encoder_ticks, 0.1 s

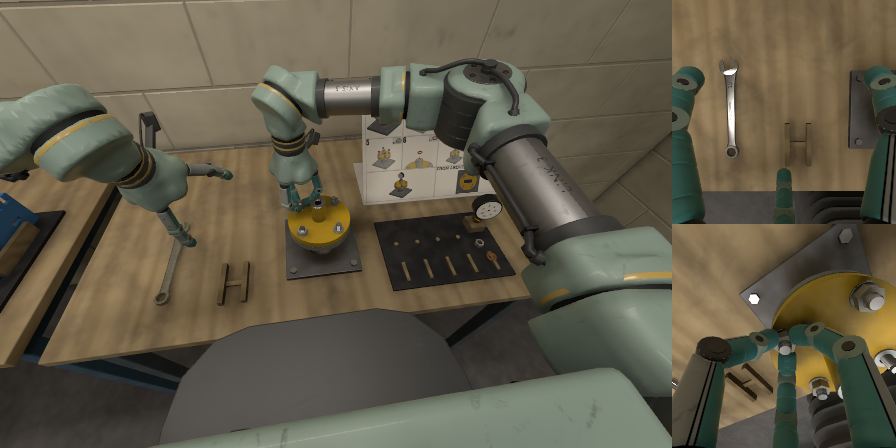R joints 95 9 -97 83 -116 102 15, 517 14 948, 0 -1 -100, -89 -45 0, 13, tips 0 -14 145, 15 5 146, -9 9 145. L joints 108 51 -100 132 -137 97 -7, 478 216 1030, 48 0 -88, 43 -87 23, 142, tips 0 82 147, 71 -41 147, -71 -41 147. Torso joints 360. Base. Head -8 52. Camera 101 -9 1387, 61 -9 -79, -14 -99 0
3130,2147,940,2992,726,3203,2222,13,0,-14,145,15,5,146,-9,9,145,3277,2629,907,3554,487,3153,1969,142,0,82,147,71,-41,147,-71,-41,147,360,0,0,2048,1955,2635

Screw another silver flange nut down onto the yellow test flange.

3128,2148,942,2993,725,3202,2229,24,2,8,132,-24,0,121,9,-20,123,3277,2630,907,3554,487,3153,1969,142,0,82,147,71,-41,147,-70,-41,146,360,0,0,2048,1956,2635
